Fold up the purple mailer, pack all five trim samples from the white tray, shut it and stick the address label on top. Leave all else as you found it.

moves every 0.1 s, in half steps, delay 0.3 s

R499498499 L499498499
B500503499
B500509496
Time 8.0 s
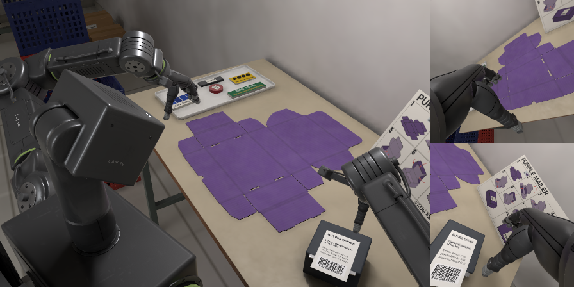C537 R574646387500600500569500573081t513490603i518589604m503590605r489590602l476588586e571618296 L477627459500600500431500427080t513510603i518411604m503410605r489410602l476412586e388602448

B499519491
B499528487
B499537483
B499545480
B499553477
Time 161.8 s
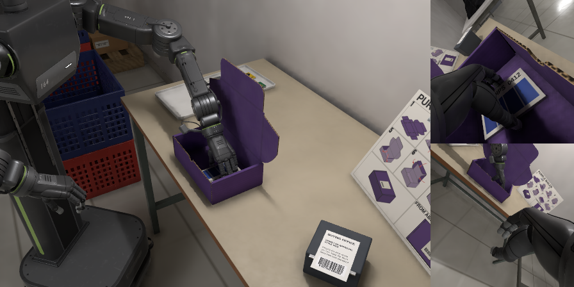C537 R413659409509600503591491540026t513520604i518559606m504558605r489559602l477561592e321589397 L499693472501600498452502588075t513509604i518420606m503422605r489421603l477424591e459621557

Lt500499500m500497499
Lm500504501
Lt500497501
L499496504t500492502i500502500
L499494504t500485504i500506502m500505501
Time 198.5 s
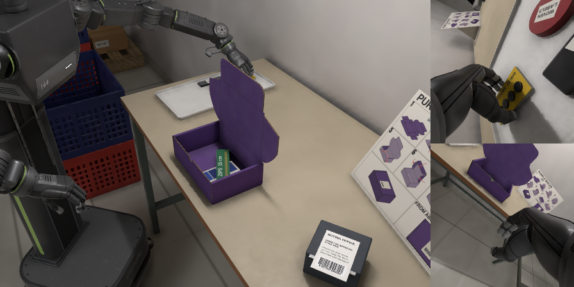C537 R413659409509600503591491540026t513520604i518559606m504558605r489559602l477561592e321589397 L524692623537592515455503589050t511493604i517428605m503432605r489437603l477434591e435623621

L497478500t500498500
L497474500
L497476500
hold
hold
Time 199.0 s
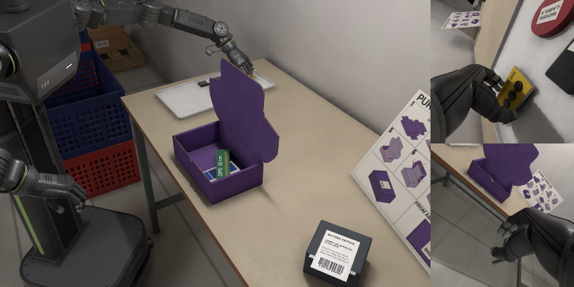C537 R414659409509600503591491540026t513520604i518559606m504558605r489559602l477561592e321589397 L524690623536592515454503589051t512494604i517428605m503433605r489437603l477434591e434621622

hold
hold
Li501502500
hold
L499498501
hold
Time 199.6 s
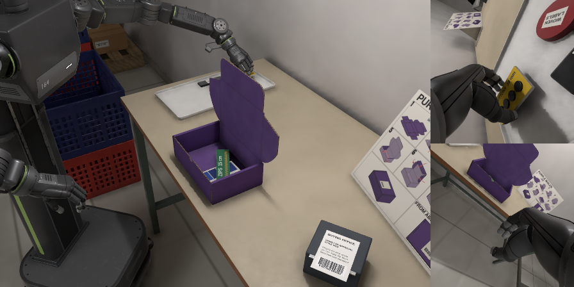C537 R414659409509600503591491540026t513520604i518559606m504558605r489559602l477561592e321589397 L524688623536592515455503589051t512494604i517428605m503433605r489437603l477434591e433620623

hold
hold
L479466481
L457438458500498500500
L430430431
L417442411
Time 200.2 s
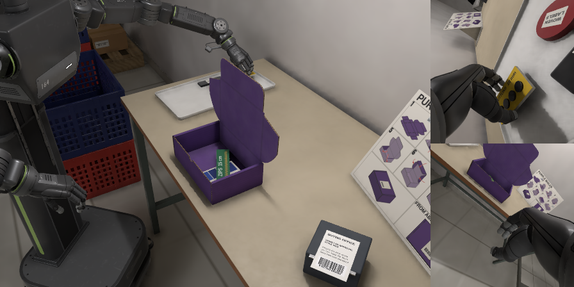C537 R414659409508600503591491540026t513520604i518559606m504558605r489559602l477561592e321589397 L524687623536592515454503589050t512494604i518428605m503432605r489437603l477434591e432619624

L411458400
L413466393
L415474387
L418476384497500500500
L421478381
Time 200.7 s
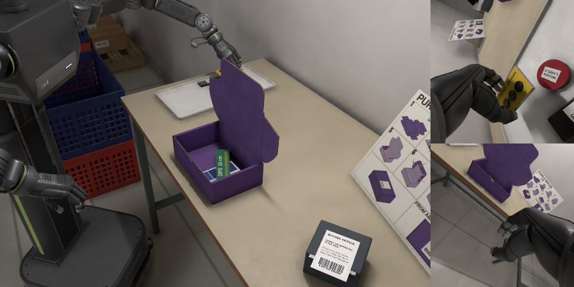C537 R413659409509600503591491540026t513520604i518559606m504558605r489559602l477561592e321589397 L507675605536592517453502588050t512494604i518428605m503432605r489437603l477434591e417606636

L424478379
L430480376
L435482376
L441484373
L445486372
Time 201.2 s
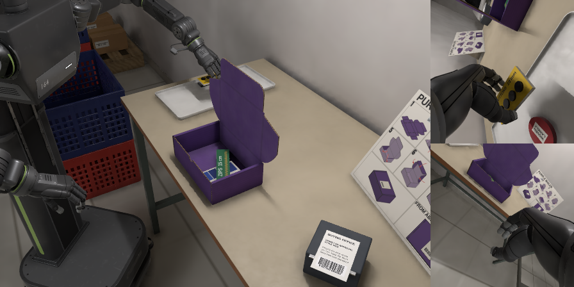C537 R413659409509600503591491540026t513520604i518559606m504558605r489559602l477561592e321589397 L491670579536592516453503588050t512494604i518428605m503433605r489437603l477434591e413604638

L451486369
L457486369e579544449
L464486368e589548433
L472488365e596550418
L479490364e596552401
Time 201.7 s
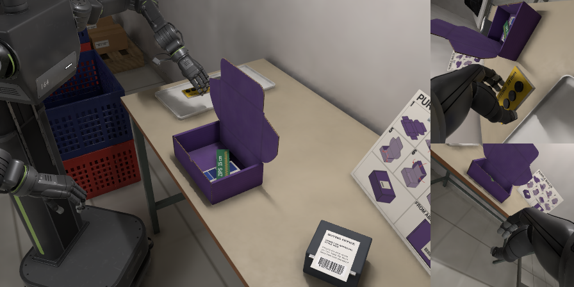C537 R414659409509600503591491540026t513520604i518559606m504558605r489559602l477561592e321589397 L480667551536592516453503588050t512494604i518428605m503433605r489437603l477434591e424611631

L487490363e594548387
L498490363
L506492363
L516492364
L526494366
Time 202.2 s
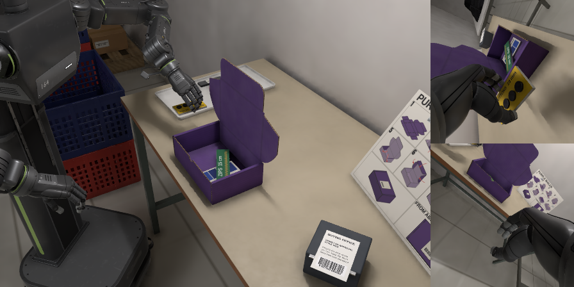C537 R414659409509600503591491540026t513520604i518559606m504558605r489559602l477561592e321589397 L476665521536592516453503588050t512494604i518428605m503433605r489437603l477434591e445622610

L539494370499500499500
L549496375
L560498381e523496377
L570500385e515490380
L584504394e507488384
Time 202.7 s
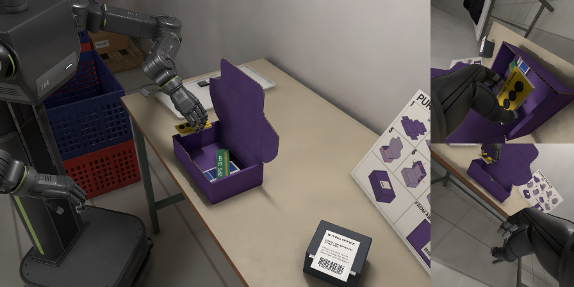C537 R413659408509600503591491540026t513520604i518559606m504558605r489559602l477561592e321589397 L483664491536592516453503588050t512494604i518428605m503433605r489437603l477434591e456627580

L585510407497500497500e499490392
L562510440
L533504474
hold
hold
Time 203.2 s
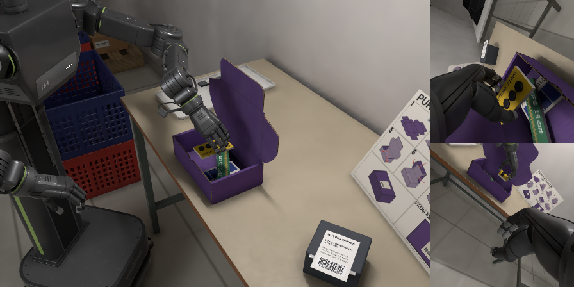C537 R414659408509600503591491540026t513520604i518559606m504558605r489559602l477561592e321589397 L499666469536592517453503588050t512494604i518428605m503433605r489437603l477434591e458625556

hold
hold
hold
hold
L500500506
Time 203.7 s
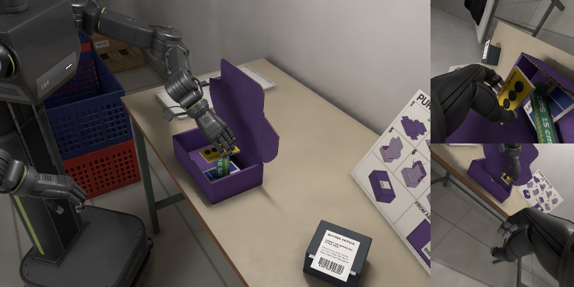C537 R413659409509600503591491540026t513520604i518559606m504558605r489559602l477561592e321589397 L500666468537592516453504588050t512494604i518428605m503433605r489437603l477434591e458625555

hold
hold
hold
L500540503500498500500
L500578503
L499598501
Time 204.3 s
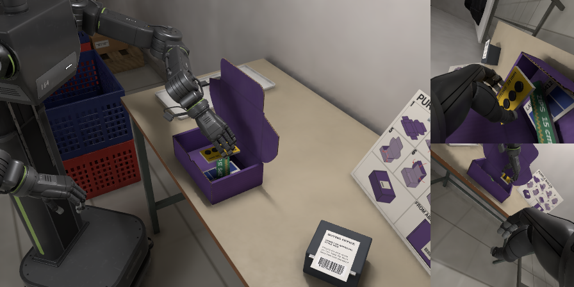C537 R413659409509600503591491540026t513520604i518559606m504558605r489559602l477561592e321589397 L501667468537592516453504588050t512494604i518428605m503433605r489437603l477434591e458625556

L497590503
L497568503
L497548503
L497526503
hold
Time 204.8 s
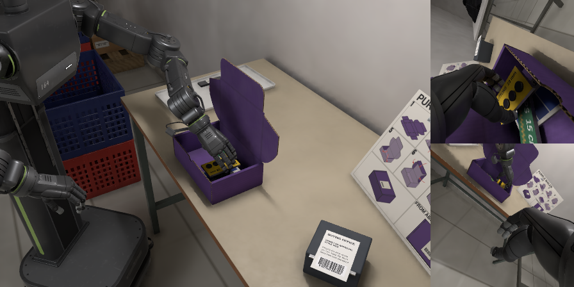C537 R414659408509600503591491540026t513520604i518559606m504558605r489559602l477561592e321589397 L501683468536592516452503588050t512494604i518428605m503433605r489437603l477434591e454633554

hold
hold
Lt500499500i500501500
Lt501500500i500501500
Lt500501500i500499500m500499500r500499500l500499500
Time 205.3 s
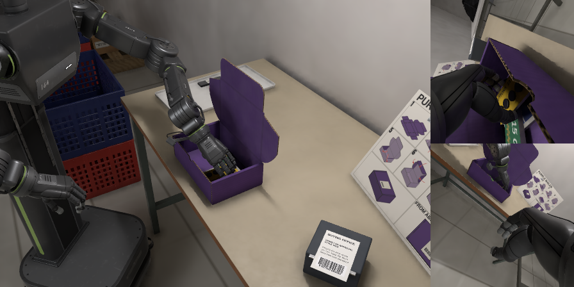C537 R413659409509600503591491540026t513520604i518559606m504558605r489559602l477561592e321589397 L501687468537592516452504588052t512495604i518428605m503432605r489436603l477434591e453635553

Lt500502500i500498500m500498500r500498500l500498500
Lt500503500i500497500m500497500r500497500l500497500
Lt500503500i500496500m500496500r500496500l500496500
Lt500506500i500491500m500490500r500488500l500491500
Li500491500r500486500l500490499
Lt500503500
Li500501500l500496498
hold
L499496501
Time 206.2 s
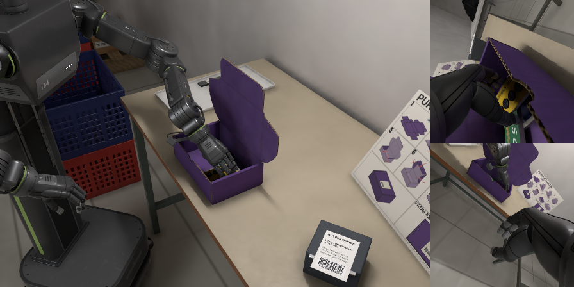C537 R413659409509600503591491540026t513520604i518559606m504558605r489559602l477561592e321589397 L501687468536592516452504588068t512501604i518418605m503422605r489422603l477422591e453635553

L499494501
L499490501i500501500l499497499
L500466503
L500426503e518462507
L486408520499502501500
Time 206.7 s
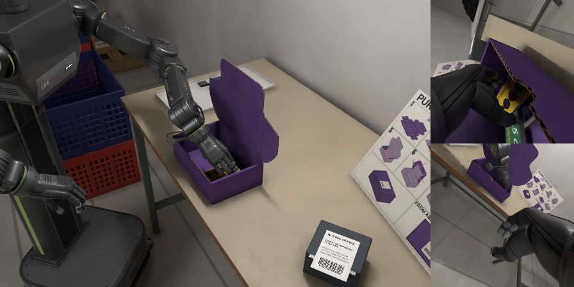C537 R413659409509600503591491540026t513520604i518559606m504558605r489559602l477561592e321589397 L501687468536592516452504588067t512501604i518420605m503421605r489420603l478423591e453635553

L462420548497502506500
L444448580497500508500
L435468602497500508500
L436482615
L439488621499500504500
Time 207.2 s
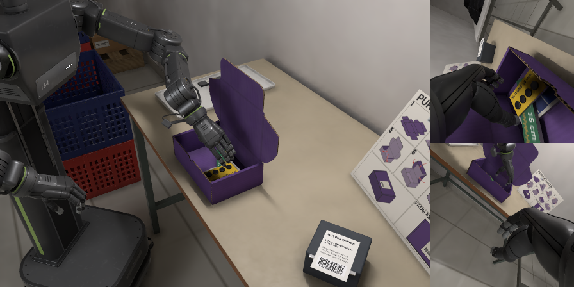C537 R413659408509600503591491540026t513520604i518559606m504558605r489559602l477561592e321589397 L496672474535593514453504588067t512501604i518421605m503421605r489420603l477420590e457629563

L444492624499500504500e477490623
L450494627500500506500e468482625
L457496628e460478622
L463496631e450472624
L470496632500500503500
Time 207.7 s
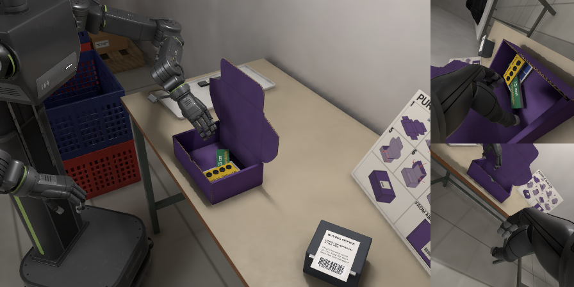C537 R413659409509600503591491540026t513520604i518559606m504558605r489559602l477561592e321589397 L483669500533594512453505588067t512501604i518421605m503421605r489420603l477420590e453628590

L474498634
L481500635499500504500
L487500636
L492500636
L498500636500500503500
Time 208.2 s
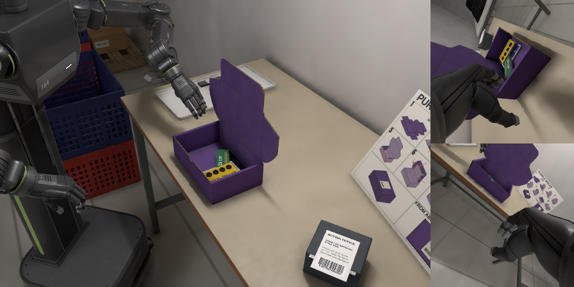C537 R413659409509600503591491540026t513520604i518559606m504558605r489559602l477561592e321589397 L477668528531594511453505588067t512501604i518421605m503421605r489420603l477420590e439621617

L502502634
L508502634500500503500
L514502632
L519504632
L523504630500498503500
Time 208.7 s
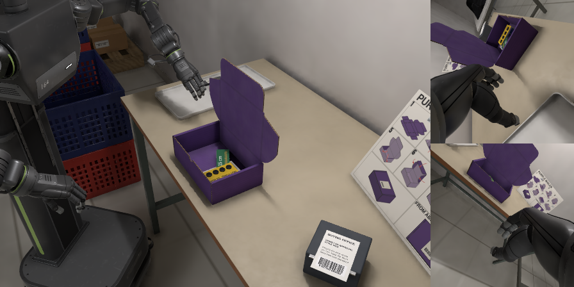C537 R413659409509600503591491540026t513520604i518559606m504558605r489559602l477561592e321589397 L477669557529595511453504588067t512501604i518421605m503421605r489420603l477420590e418608635

L526504631
L531504629499500501500
L535506628499500501500
L542508627499500501500
L545508624500500503500
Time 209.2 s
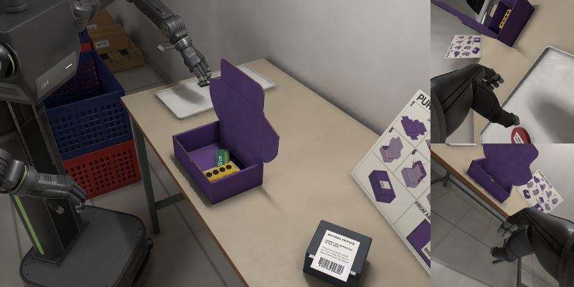C537 R413659409509600503591491540026t513520604i518559606m504558605r489559602l477561592e321590397 L482670585528596511453504588067t512501604i518421605m503421605r489420603l477420590e405598640

L549512620499502504500
L553516615497502506500
L545516593496502504500
L527510554497500503500
L510502521
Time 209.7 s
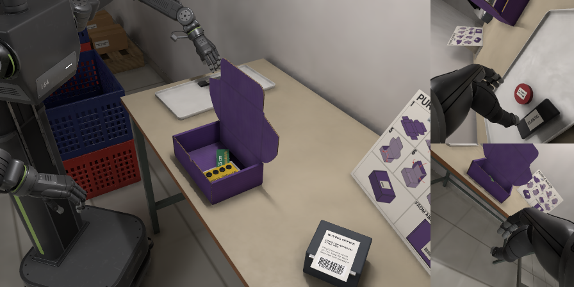C537 R413659409509600503591491540026t513520604i518559606m504558605r489559602l477561592e321589397 L492672612525597509453504588067t512501604i518421605m503421605r489420603l477420590e406600640

hold
hold
hold
hold
hold
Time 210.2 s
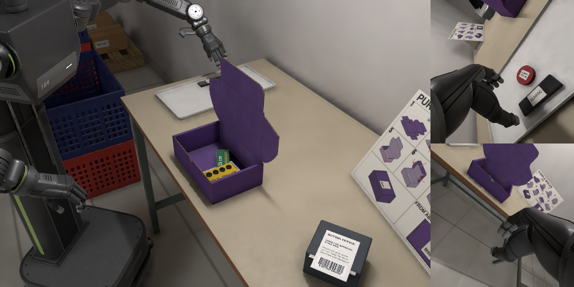C537 R413659409509600503591491540026t513520604i518559606m504558605r489559602l477561592e321589397 L496674619523597507453505588067t512501604i518421605m503421605r489420603l477420590e409602639

L496500499
L496500499
hold
hold
L503538503500498500500t501496500i500504500m500503500r500502500l500502501
L506574506500496500500t501494500i500506500m500505500r500507500l500504502
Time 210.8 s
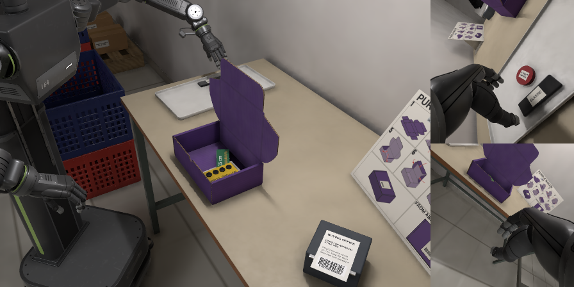C537 R414659409509600503591491540026t513520604i518559606m504558605r489559602l477561592e321589397 L496674619523597508453504588067t512501604i518421605m503421605r489420603l477420590e409602639

L506590506t500494500i500506500r500510500
L501580501t500494500i500506500m500505500r500504500l500504501
L497560500501498499500t500494500i500505500m500505500r500504500l500506501
L497540500m500505500
L497522500t500494500i500503500m500501500l500503500
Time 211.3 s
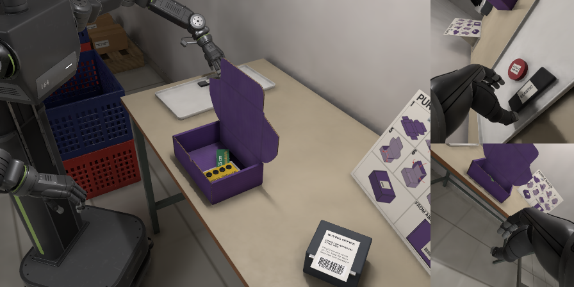C537 R414659409509600503591491540026t513520604i518559606m504558605r489559602l477561592e321589397 L497687620523597508452505587055t513495604i518428605m503426605r489428603l477424591e415607637

Lt500499500i500501500m500502500
hold
L500504500
hold
Lt501497500i500503500m500503500r500503500l500503500
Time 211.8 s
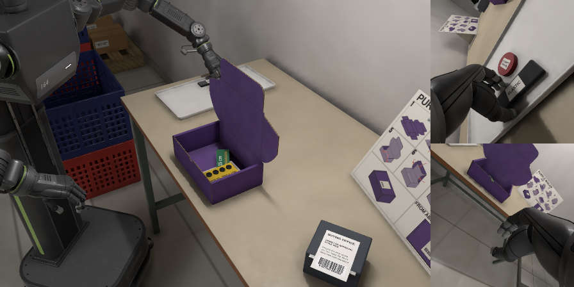C537 R413659409509600503591491540026t513520604i518559606m504558605r489559602l477561592e321589397 L496692620523597509451504587047t511490604i518432605m503431605r489430603l477429592e416609636

Lt501495500i500505500m500505500r500505500l500505500
Li500505500l500505500
Lt501495500i500505500m500505500r500505500l500505500
Lt501495500i500504500m500505500r500506499l500505500
Li500504500m500505500r500506499l500505500
Lt501500500i500504500m500505500r500506500l500505500
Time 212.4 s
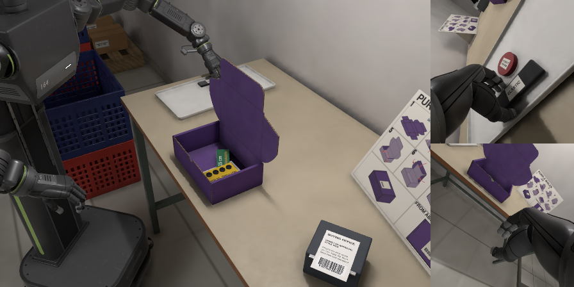C537 R413659409509600503591491540026t513520604i518559606m504558605r489559602l477561592e321589397 L496692620523597509451504587041t512490604i518436605m503436605r489435603l477434592e416609636

Li500504500m500505500r500505500l500505500
Li500505500m500505500r500504500l500505500
Lm500505500r500505500l500505500
Li500505500m501500500r500505500l500505500
Li500506500m500499500r500505500l500505500
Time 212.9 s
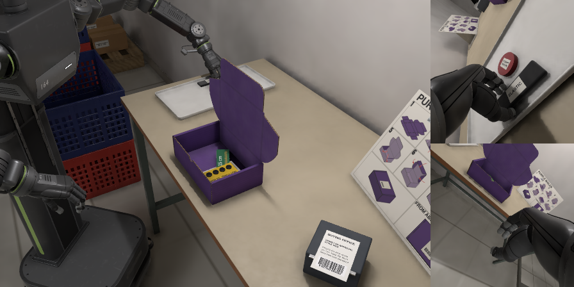C537 R413659409509600503591491540026t513520604i518559606m504558605r489559602l477561592e321589397 L497692619523597509451504587035t511490604i518440605m503443605r489444602l477442592e416609636

Lr500505500l500505500
Li500507500r500505500l500505500
Li500508499r500505500l500505500
Li500509499r500505500l500505500
Lt500497501i500506499m500501500
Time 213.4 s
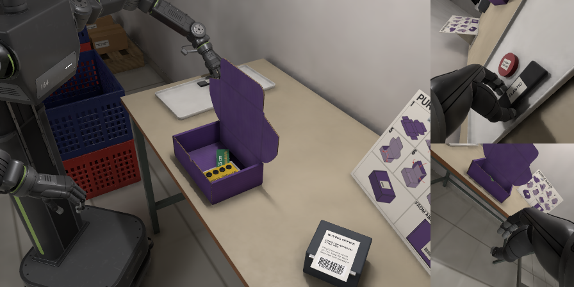C537 R413659409509600503591491540026t513520604i518559606m504558605r489559602l477561592e321589397 L497692619524597508451505587034t512490604i518443606m503443606r489451602l477450592e416609636

Lt501488500i500507498m500503499r500498500l500497500
Lt501480497i500511496m500505498
Lt502475495i500515495m501506498
hold
Lt502476495i499517495m501508498r500501500l500502500
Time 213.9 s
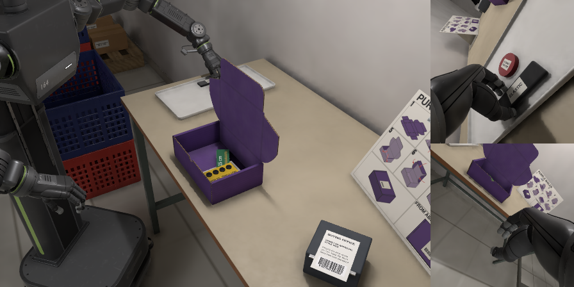C537 R413659409509600503591491540026t513520604i518559606m504558605r489559602l477561592e321589397 L497692619524597508451505587031t512488605i517445606m503444605r489453602l477452592e416609636

Ll500502500
hold
L497500500
L488470484
L477440464
L460428433t503479496i500515496m500507498
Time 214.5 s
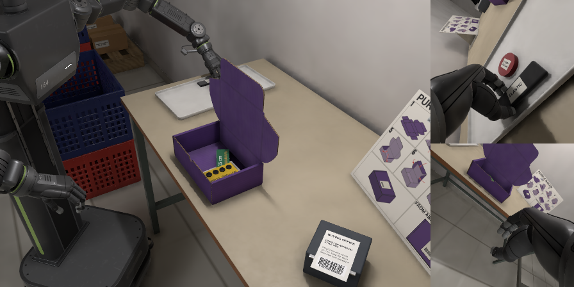C537 R413659409509600503591491540026t513520604i518559606m504558605r489559602l477561592e321589397 L496692619524597508451505587029t512487605i517445606m504444606r489453602l477452592e416609636

L446436404500502500500t503477495i500516495
L441450385t503476494m500508497
L447458376e476482510
L454462372e491492506
L457464369e504502499
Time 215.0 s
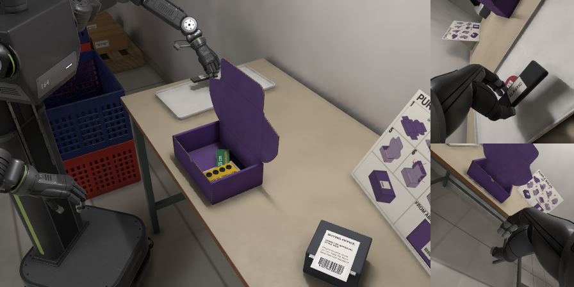C537 R413659409509600503591491540026t513520604i518559606m504558605r489559602l477561592e321589397 L488680605523597509451504587029t512487605i519445607m504445606r489453602l477452592e408601640

L462466366e520510495
L468468367
L475470365
L481472365
L488474364
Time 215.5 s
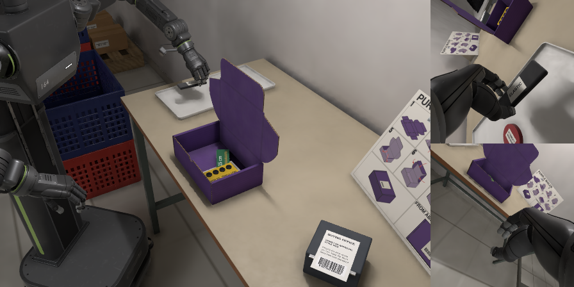C537 R413659409509600503591491540026t513520604i518559606m504558605r489559602l477561592e321589397 L479673576523597509452504588029t512487604i519445607m504445606r489453602l477452592e409602639

L492476363e591548448
L498478363
L504480363t504478495m500507497
L511482364t504480496i498515495m500506498
L518482363t503481496i498514495
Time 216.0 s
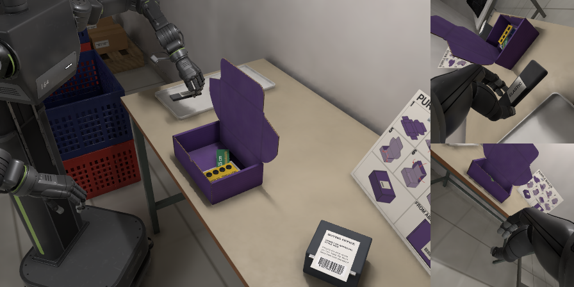C537 R414659409509600503591491540026t513520604i518559606m504558605r489559602l477561592e321589397 L477668546523597508452504587029t512487604i519445607m504445606r489453602l477452592e426612630

L525484365t502479496i498515495
L530486365t501477495i499517495m500506498
L536490368499502499500t501476494i500517494e570520374
L542492371i500517494e560512372
L550496373e549506372
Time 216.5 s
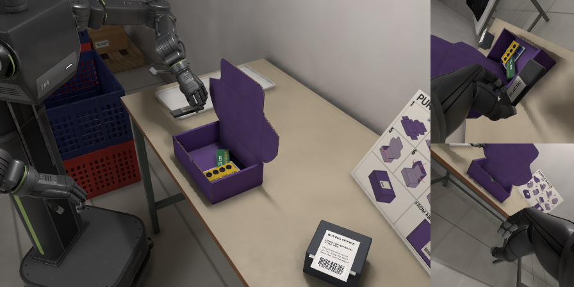C537 R414659409509600503591491540026t513520604i518559606m504558605r489559602l477561592e321589397 L482664516523597508452504587029t514487605i517445607m503445606r489453602l477452592e447621607

L557498378
L564502379
L570504385
L577512389
L578516402
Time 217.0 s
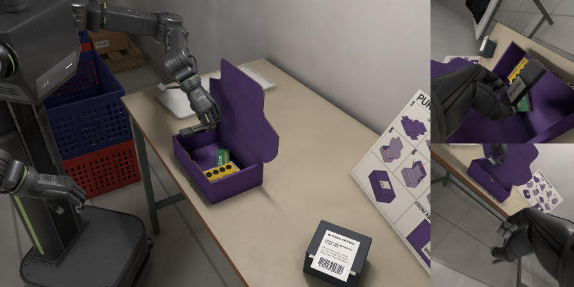C537 R413659409509600503591491540026t513520604i518559606m504558605r489559602l477561592e321589397 L493664488523597508452503588029t513487604i518445607m503445606r489453602l477452592e458623579

L556514434
hold
hold
Lt501479496i498516495
Lt501483497i499514496m500505498
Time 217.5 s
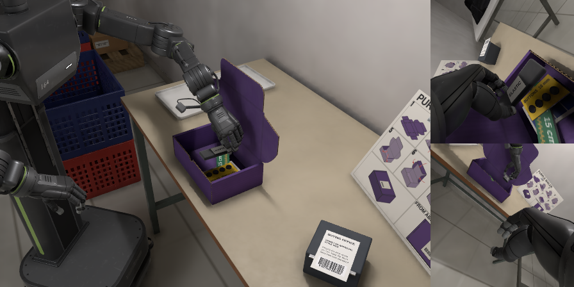C537 R414660408509600503591491540026t513520604i518559606m504558605r489559602l477561592e321589397 L506666469522597509452503588029t513487604i518445607m503445606r489453602l477452592e458623556

hold
hold
L500498503
L501498504
hold
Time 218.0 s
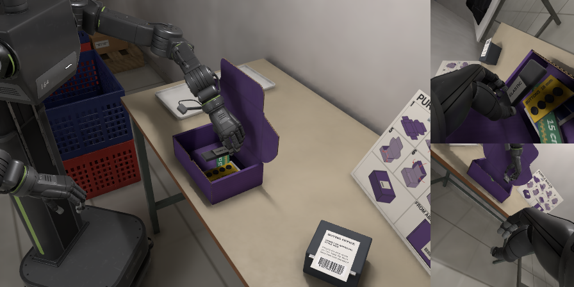C537 R413659408509600503591491540026t513520604i518559606m504558605r489559602l477561592e321589397 L507667469523597508452504588029t513487605i519445607m503445605r489453602l477452592e458623556

hold
hold
hold
L497536503
L499572504
L499588504
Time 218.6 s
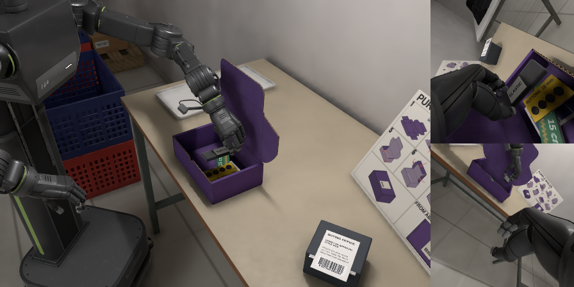C537 R413659409509600503591491540026t513520604i518559606m504558605r489559602l477561592e321589397 L507667469523597508452504588029t513487605i519445607m503445605r489453602l477452592e458623556

L499578501t501480496e488530484
L499558501t501478495i498515495
L497540503t501476494i498516494m501506498
L497522503t501479495i499515495m501505498
Lt501482497i500514496m501505499
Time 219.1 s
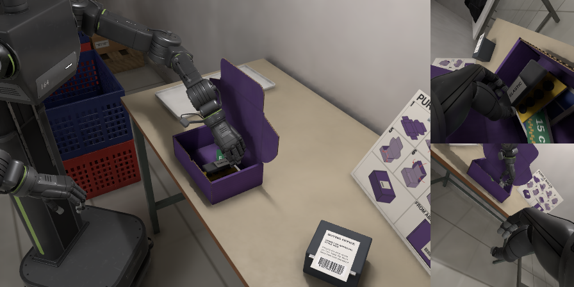C537 R414659409509600503591491540026t513520604i518559606m504558605r489559602l477561592e321589397 L507681469523597508452504588029t513487605i519445607m503445605r489453602l477452592e456629554

hold
Lt503480496m500506498
Lt504478496i498516495
L500498503t504475494i498517494m500507497
Lm500507498
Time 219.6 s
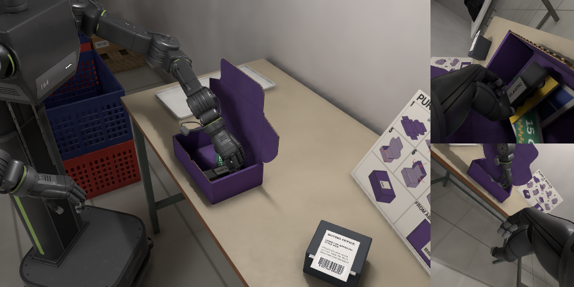C537 R413659409509600503591491540026t513520604i518559606m504558605r489559602l477561592e321589397 L507685469524597508452504588030t511487604i519445607m504444606r489453602l477452592e455630553

hold
L499500501m500506498
L499498501
hold
hold
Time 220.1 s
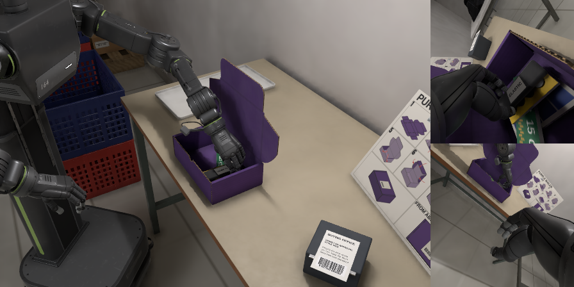C537 R413659409509600503591491540026t513520604i518559606m504558605r489559602l477561592e321589397 L507684469523597508452504588029t512487604i517445607m504445606r489453602l477452592e455630553

hold
Lt503477495i499516495
L497500503t501489499i500508498m500503499
L499502504t499500500i501500500m500499500
Lt500501500i500499500r500499500l500499500
